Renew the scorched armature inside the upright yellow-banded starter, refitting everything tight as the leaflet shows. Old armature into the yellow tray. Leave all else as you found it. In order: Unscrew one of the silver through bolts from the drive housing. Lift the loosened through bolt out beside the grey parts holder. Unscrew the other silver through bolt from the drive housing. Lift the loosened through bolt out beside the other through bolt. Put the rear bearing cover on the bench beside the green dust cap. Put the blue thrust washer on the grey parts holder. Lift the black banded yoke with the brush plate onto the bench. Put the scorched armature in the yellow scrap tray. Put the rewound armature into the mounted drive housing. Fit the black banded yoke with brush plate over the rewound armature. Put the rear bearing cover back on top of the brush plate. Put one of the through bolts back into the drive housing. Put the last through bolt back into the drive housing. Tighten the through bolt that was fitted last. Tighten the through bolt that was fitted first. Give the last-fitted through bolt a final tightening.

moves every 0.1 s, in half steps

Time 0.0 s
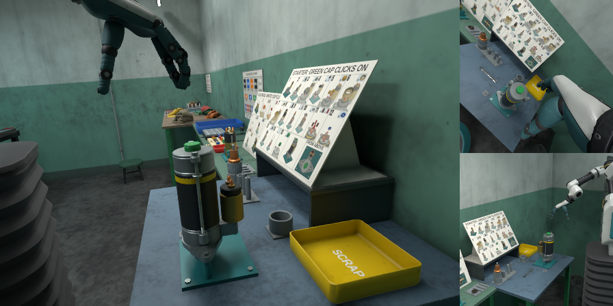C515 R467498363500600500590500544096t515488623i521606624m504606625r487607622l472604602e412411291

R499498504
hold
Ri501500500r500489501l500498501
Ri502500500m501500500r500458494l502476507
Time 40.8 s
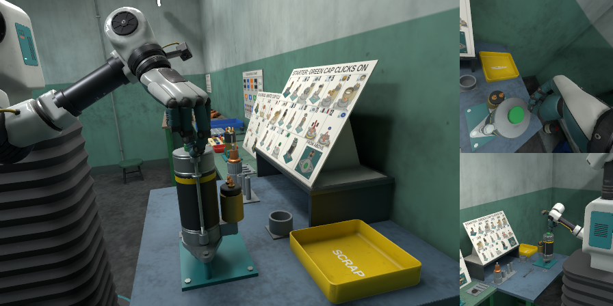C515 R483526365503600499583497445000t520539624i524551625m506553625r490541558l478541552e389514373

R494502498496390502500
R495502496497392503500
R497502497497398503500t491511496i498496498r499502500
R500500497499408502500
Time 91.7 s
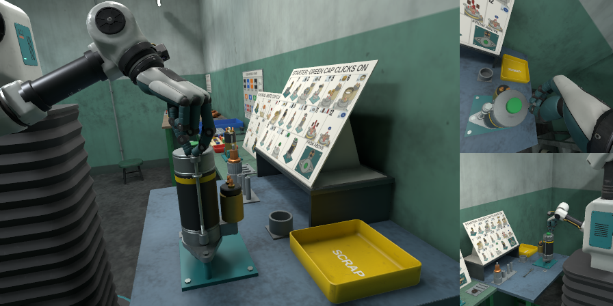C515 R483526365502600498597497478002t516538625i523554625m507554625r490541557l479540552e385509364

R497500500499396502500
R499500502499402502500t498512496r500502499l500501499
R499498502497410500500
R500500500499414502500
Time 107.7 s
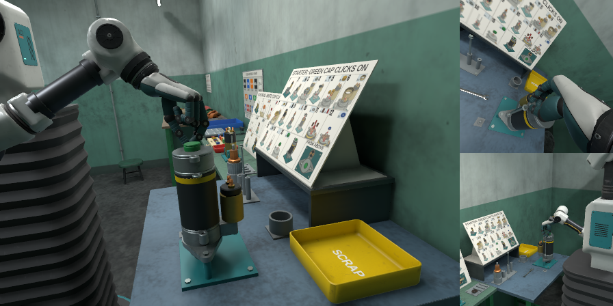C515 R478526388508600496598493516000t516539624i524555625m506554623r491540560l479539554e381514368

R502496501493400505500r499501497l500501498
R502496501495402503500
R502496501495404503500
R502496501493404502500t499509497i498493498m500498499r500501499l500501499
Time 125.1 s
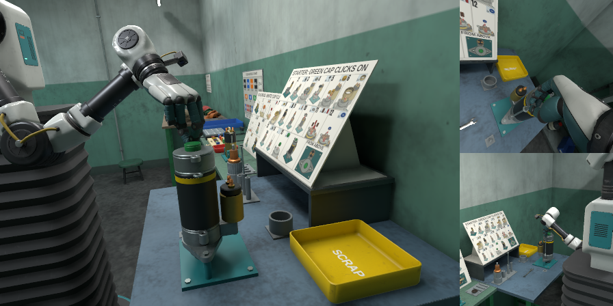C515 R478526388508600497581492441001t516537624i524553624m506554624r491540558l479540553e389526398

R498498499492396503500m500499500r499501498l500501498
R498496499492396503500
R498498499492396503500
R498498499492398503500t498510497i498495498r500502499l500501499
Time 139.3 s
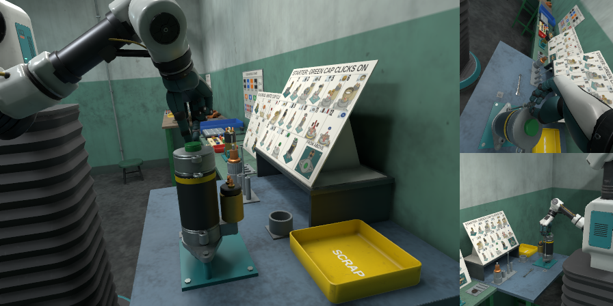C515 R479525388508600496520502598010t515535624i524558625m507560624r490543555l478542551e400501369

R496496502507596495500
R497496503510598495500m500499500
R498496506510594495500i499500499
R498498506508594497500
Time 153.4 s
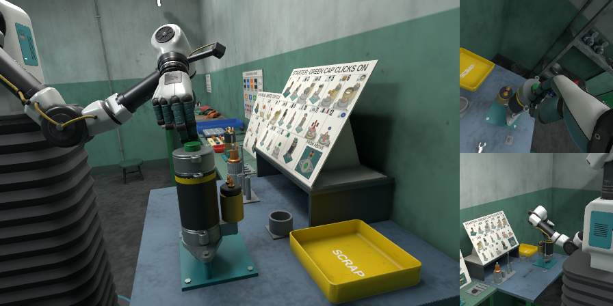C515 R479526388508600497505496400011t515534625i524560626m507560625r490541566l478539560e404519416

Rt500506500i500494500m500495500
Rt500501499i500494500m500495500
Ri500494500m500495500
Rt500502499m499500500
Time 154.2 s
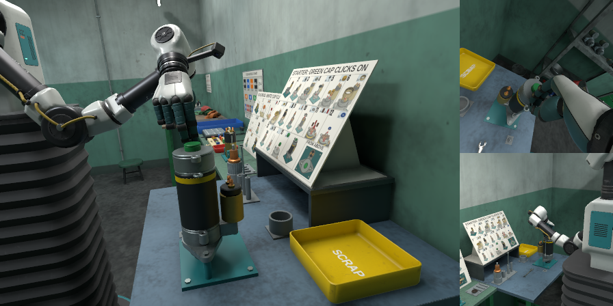C515 R479526389508600497509496400002t515538624i524554625m506555625r490541563l479539557e404519416

R498498499496446502500t501510497i499495498r500500497
R497498497493420502500t501511496m500496498r500500497l500500498
R496498499492404503500t501512496l500500498
R497498500492396503500r500500497l500500498
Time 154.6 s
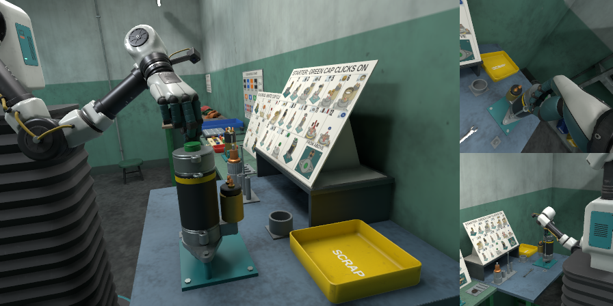C515 R478526388507600497563493423001t515538624i524554625m506554624r490540560l479539554e395525409

R498498499490394502500l500501498
R498498499490394502500
R498498499492398503500t500512496m500498500r500501498l500501498
R498498499493400502500
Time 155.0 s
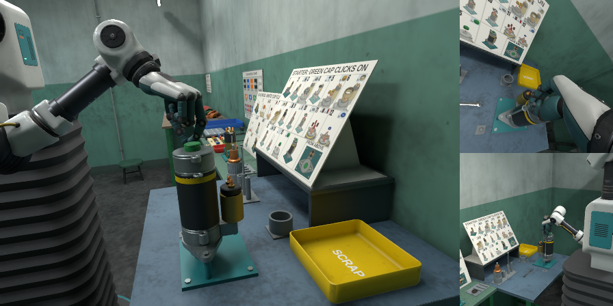C515 R478526388508600496599492487001t516538624i524554625m506553624r490541558l478540552e384522383

R500498500495398503500
R500498500493400505500t499511496i498494498r500501499l500501499
R500498500493402505500
R500498500493404502500
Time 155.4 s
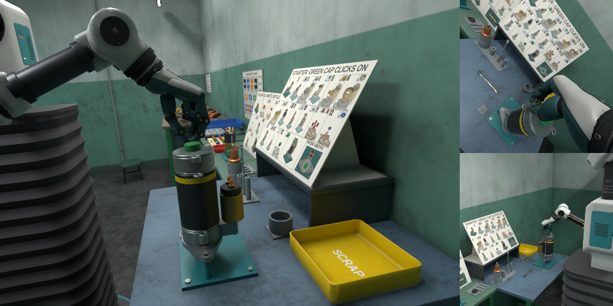C515 R478526388508600496583496556000t516539624i524555625m506554625r490542556l478541551e382506360

R500500500495404503500r499501499l500501500
R500500500493402505500
R500500500492398503500
R499500502492400503500
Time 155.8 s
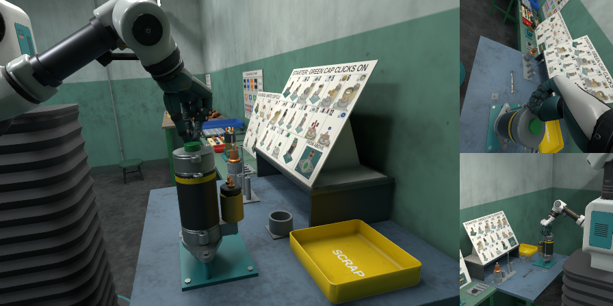C515 R478526388508600496535501594000t516539624i524555625m506554625r490543556l478542551e394502364

R499498502495414503500i499495498
R497498503496440505500
R496498502497470503500i498493498m500498499
R496498502
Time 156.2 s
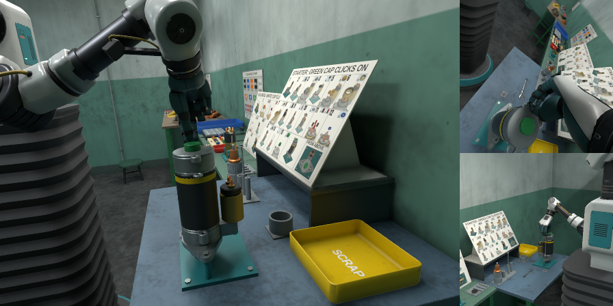C515 R479525388508600497489504599000t515539624i524554625m506554624r490543556l478542551e406500374

hold
Ri499495498
Rt500506498i499497499m500499499
R496496502498502499500t500501500i499500500m500499500
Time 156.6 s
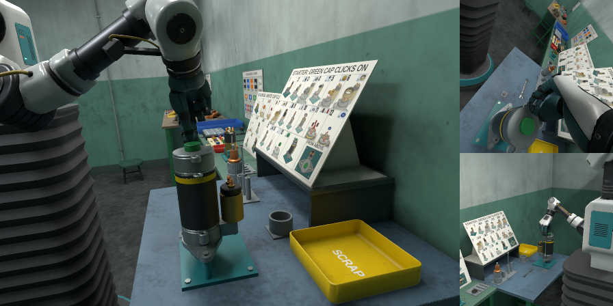C515 R479526388508600497490504599001t515538624i524554626m506554624r490543556l478542551e407500375

R496494502500514500500t500498500i500502500m500502500
R497494500501540498500t500496500i500504500m500504500
R497496500505566497500t500494500i500508500m500507500r500499502l500499501
R497496500507586495500i500508500m500508501r500499504l501498503
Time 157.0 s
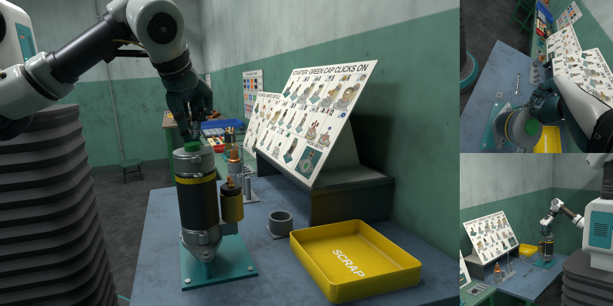C515 R479525388508600496516503599009t515534624i524559626m506558624r490542556l478542551e399502368

R496496502508594497500i500506499m500505501l501498506
R496496505510598495500i500501500r500499506l500499504
R499496507508596494500i500499500l500500502
R499496507508596494500i500498500m500499500r500499505l500500502
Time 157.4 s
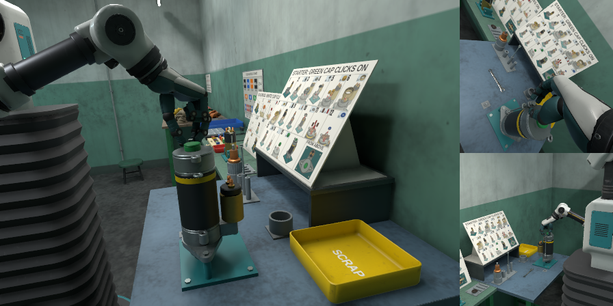C515 R478525388508600496581496559017t515531624i524563625m506563625r490541563l478540556e384503358

R500496506507596495500r500500502
R502498504508598497500r500500502
R502498504508600497500l501500501
R500498503507600495500l501500501
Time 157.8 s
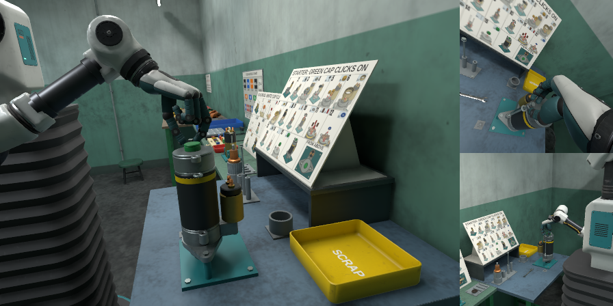C515 R478525388509600498599491491016t515531624i524563625m506562625r490540566l478540558e382517372

R499498504505600497500
R499498504506602500500l500499501
R499498504507602501500
R499498504507602498500
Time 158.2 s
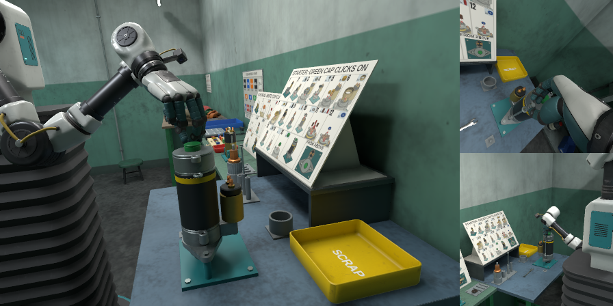C515 R478525388509600498567492426016t515531624i524563625m506562625r490540566l478539559e391526401

R499498504507598498500
R499498504506588500500l501500500
R499496502504574501500
R499498502503552500500
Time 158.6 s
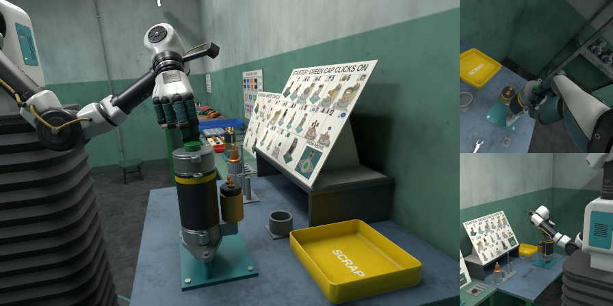C515 R479525388508600497514496401016t515531624i524563625m506562625r490540566l479539559e402520415

R497500503501528498500
R497500503500512500500
hold
hold
Rm500501500
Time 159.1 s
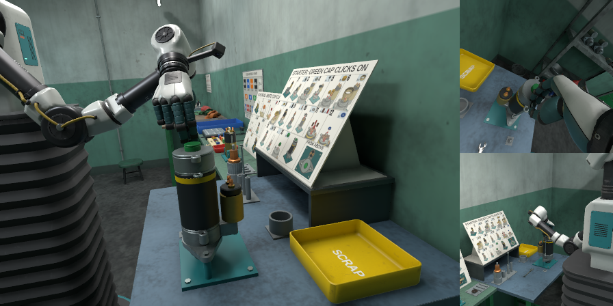C515 R479526388508600496505496400016t515531624i524563625m506562625r490540566l479539559e404519416

Rt500503500i500498500m500498500
Rt500505500i500496500m500495500
Rt500505500i500496500
R496496502t500503500i500495500m500495500
Rt500500499i500495500m500495500
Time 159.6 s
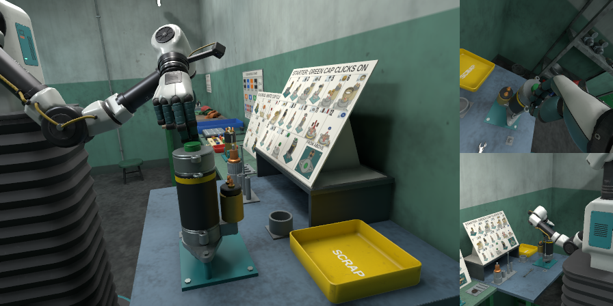C515 R479526388508600496506496400008t515535625i524559625m506557625r490540566l479539559e404519416

Ri500495500m500495500
Rt500499500i500495500m500500499
Rt500503500i499500500m500499499
Rt501508498i499499499m500498499r500500499l500500499
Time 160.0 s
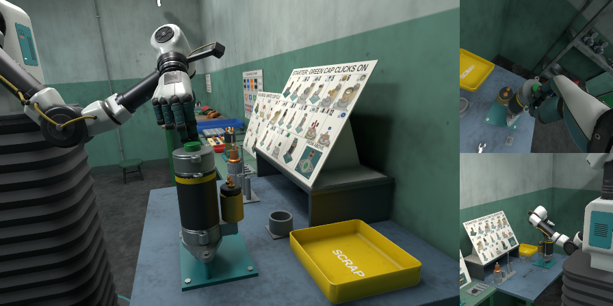C515 R479526388508600496506496400005t515534625i524553626m506555625r490540566l479539559e404519416

Rt501509497m500496498r500500497l500500497
Ri499497498m500495498l501500497
R499496502499482502500t500507498r500500497
R499496502496454502500i499496499r500500497l501501498
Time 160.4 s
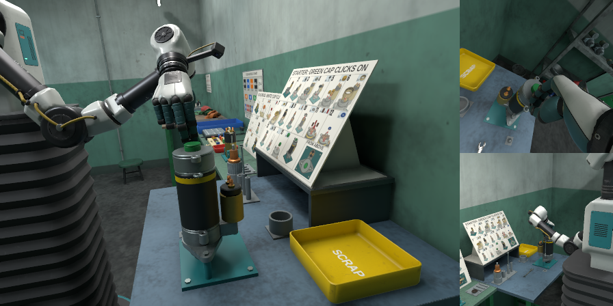C515 R479526388508600496507496400002t515536624i523554625m506553624r490540563l479539557e403519416

R497498500496428502500m500497499l501501498
R497498500493408502500t500508498m500498500r500500497l500500498
R497498500492396503500t499510497l500500498
R497498500492396503500t499511497r500501497l500500498
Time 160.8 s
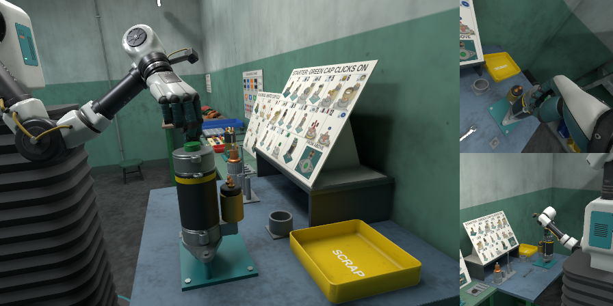C515 R479526388508600497567492426001t516536624i523553625m506551624r490540560l479540554e393525405

R497498500492396503500t499511496i499496498m500498499l500501498
R496498499492398503500r500501498
R497498500492398503500i499495498r500501498l500501499
R497498500493400502500t498510497l500501499
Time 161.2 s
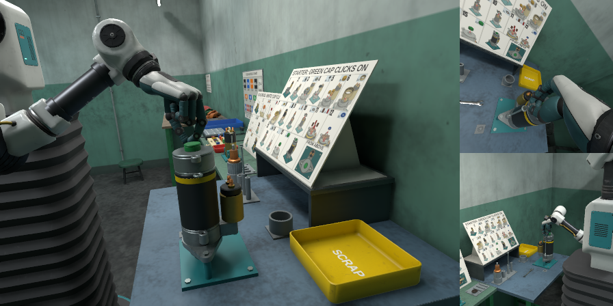C515 R478526388508600496599492492001t516537624i523554625m506551624r490541557l478541552e383520377

R497498500495402503500
R497498500493404505500r500501499
R500498500493404505500
R500500500493404505500
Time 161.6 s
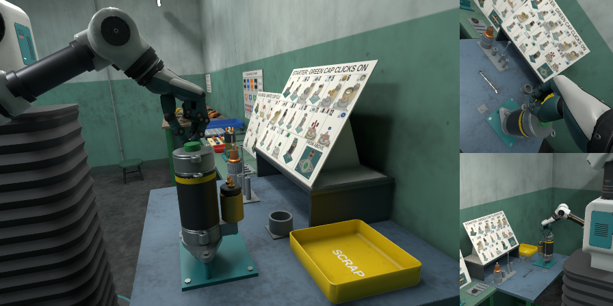C515 R478526388508600496581496559000t516538624i524554625m506552624r490542556l478541551e383504359

R498498499493402505500
R498500499493400505500
R498500499493400505500
R497498500493410505500
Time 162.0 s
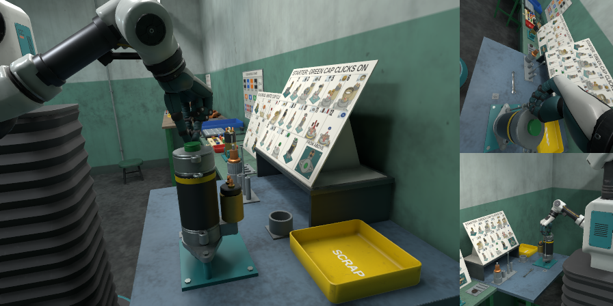C515 R479525388508600496522502597000t516538624i524555625m506552624r490543556l478541551e397502367

R497498500495430503500
R497498500496460502500
Rt497509497m499496499
hold
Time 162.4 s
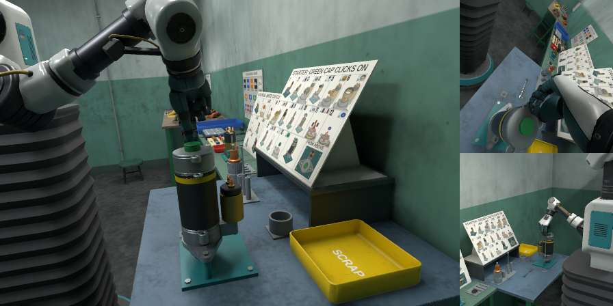C515 R479525388508600497489504599001t515538624i524554625m506552624r490543556l478541551e406500375

hold
R497498500t499506498i499495499m500497499
R497496500500508500500t500502500i500499500m500499500
R497496500501530498500t501499500i500502500m500502500
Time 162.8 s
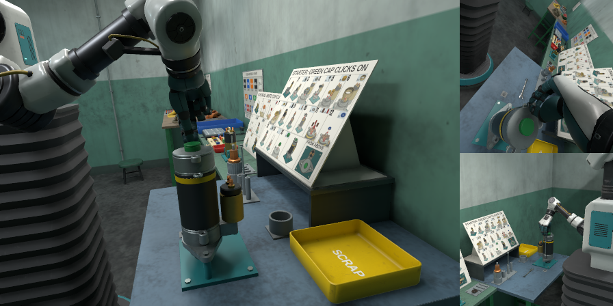C515 R479525388508600497491504599001t514537624i524554626m505552625r490543556l478541551e406500374

R497496500504556498500t501497500i500504500m500504500
R497496500505580497500t500494500i500506500m500507500r500500501
R497496500508594497500i500507500m501509500r500498503l501498503
R497496503510598495500t500497500i499506499m501508500r500498506l501498505
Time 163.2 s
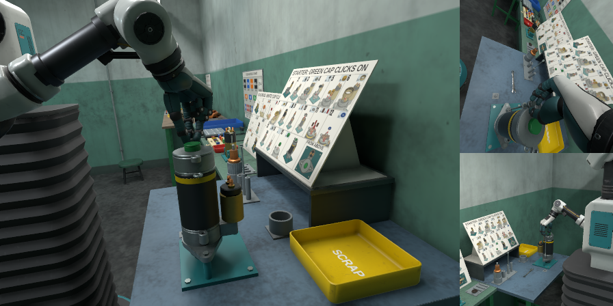C515 R478525387508600496542501591013t515532624i524561626m506560625r490542557l478541552e392502362

R498496506510596495500m501503500r500499504l500499504
R498496509510596495500i500501500r500500502l500500502
R499496507507596495500i501499500m500499500r500500502l500500502
R500496506507596495500
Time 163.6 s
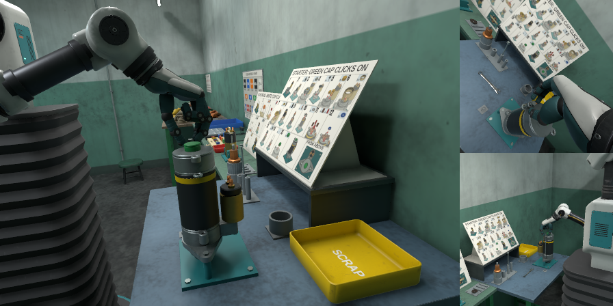C515 R478525388508600497586495550017t515531624i523564625m507563625r490541561l478539556e381507360

R502498504507600495500i500498500r500500502l500500502
R500498503507602495500r500500502l500500502
R499496504508602497500
R499496504507602498500r500500502l500500502
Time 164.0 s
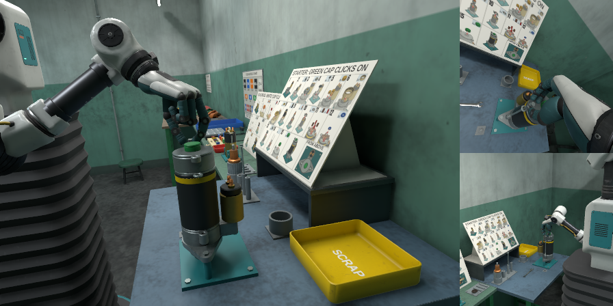C515 R478525388509600498595491471016t515531624i524562625m506563625r490541564l478539559e385523384

R500498506507602498500
R500498506506600500500
R499498504506600500500l501500500
R499498504506594500500
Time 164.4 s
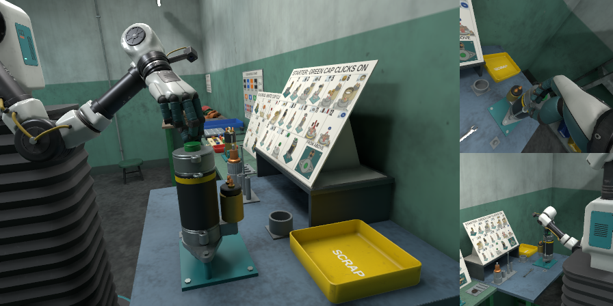C515 R478525388509600497551493414016t515531624i524562625m506563625r490541566l478539560e396524409

R500496503504582498500
R499496502504560498500
R497500503503538500500
R497500503500518500500
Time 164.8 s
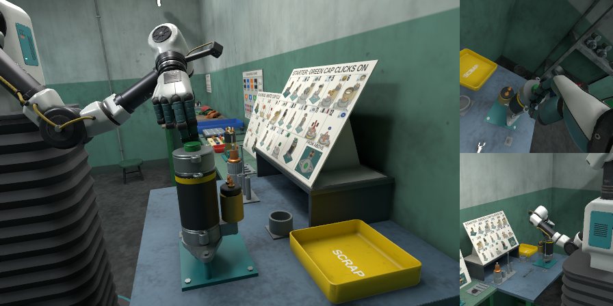C515 R479526388508600497508496400016t515531624i524562625m506563625r490541566l479539560e403519416

R497498503500506500500
hold
hold
Rt500503500i500497500m500497500
Rt500504500i500496500m500495500
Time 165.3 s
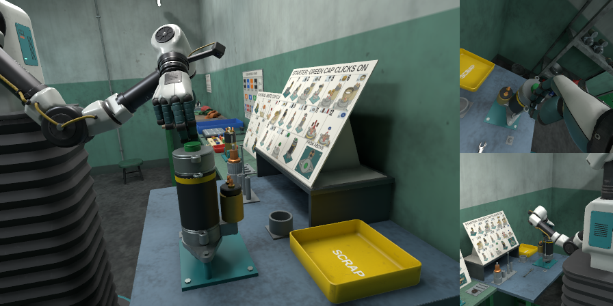C515 R479526388508600497505496400015t515532624i524561625m506562625r490541566l479539560e404519416

Rt500504500i500496500
Rt500504500i500496500m500495500
Rt500499500i500496500m500495500
Ri500495500m500495500
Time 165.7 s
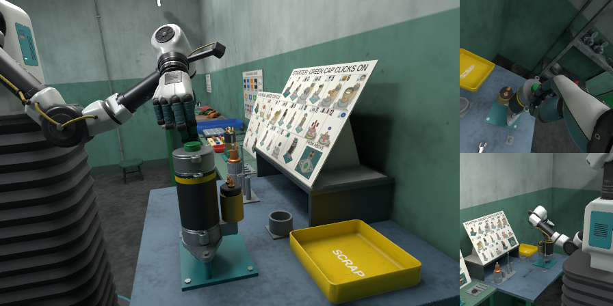C515 R479526388508600497505496400006t515535625i524556625m506556626r490541566l479539560e404519416

Ri500495500m500501500
Rt500502500i500499500m500499499
Rt500507498i499499499m500497498r500500499l500500499
R497496503r500500497l500500497
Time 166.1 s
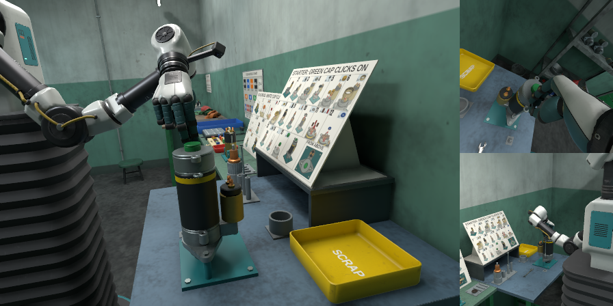C515 R479526388508600497505496400004t515535624i524553625m507555625r490541566l479539559e404519416

R496496502500498500500t500506498i499498498m499496498
R497496500499478502500t500506498i499497498m499495498r500500497l500500497
R497496500496452502500r499500497
R496496502493424502500m500497499l501501498
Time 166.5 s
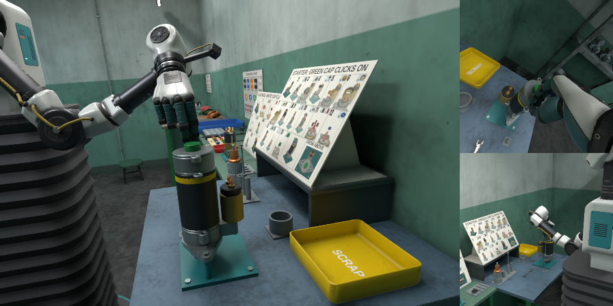C515 R479526388508600497522495403002t516536624i523553624m506553624r490540562l479539556e401521415

R496498502493406502500i500497500r500500497l501501498
R497498500492396503500t499508498i499496499l500501498
R497498500492396503500t499509498r500501497l500500498
R497498500492396503500t499510497i499495498l500500498
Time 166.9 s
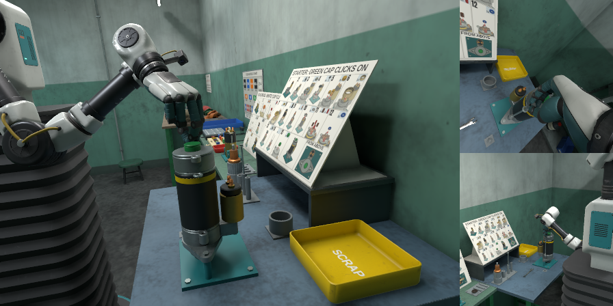C515 R479526388508600496580492441001t516536624i523553625m506552624r490541558l479540553e390526399

R497498500492396503500m500498499l500501498
R497498500493398502500r500501498
R497498500493400502500
R497498500493402505500
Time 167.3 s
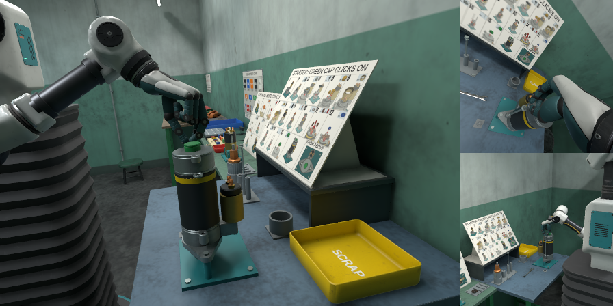C515 R478526388508600496599492512001t515537624i524553625m506553624r490542556l478541551e381515369

R498498499493404505500
R500498500493404505500m500496499r499501500
R500498500495404503500
R500498500495404503500
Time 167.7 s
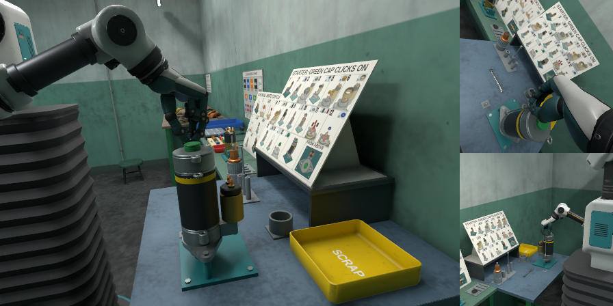C515 R478525388508600496568498573000t515538624i524553625m506553625r490543556l478541551e385503359

R498498499493400505500
R500498500492400506500
R500498500493412505500
R499496502495432503500
